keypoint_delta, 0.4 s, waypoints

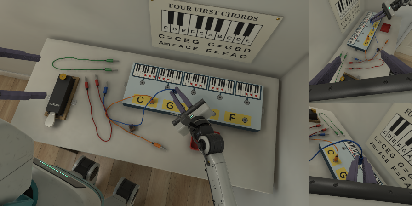R 52 824 329, -36 45 82, 78 -34 52, 13. L -382 656 322, 71 67 20, 31 -5 -95, 128. Base. Camera 994, -3 94 33, 100 3 0

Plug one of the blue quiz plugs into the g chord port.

R525552470525481523511503501 L500500500500500500500500500 B499500500
